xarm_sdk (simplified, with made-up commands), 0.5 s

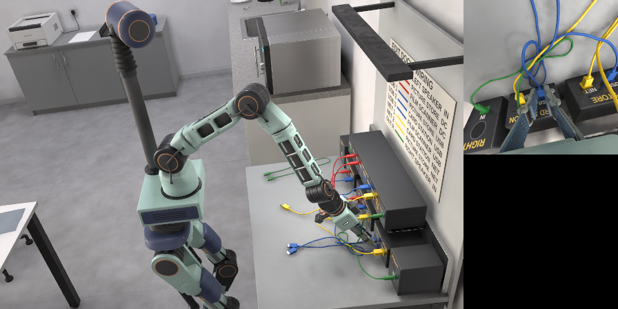R 652 -182 54, 56 2 -83, -2 100 1, 17. Base. Camera 313 -1231 1160, -6 83 -55, 99 -2 -13
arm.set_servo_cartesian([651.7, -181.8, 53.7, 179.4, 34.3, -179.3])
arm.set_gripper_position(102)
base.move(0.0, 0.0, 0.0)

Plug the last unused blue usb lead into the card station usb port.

arm.set_servo_cartesian([664.8, -181.5, 52.7, 179.5, 34.7, -179.4])
arm.set_gripper_position(0)
base.move(0.2, 0.0, 0.0)
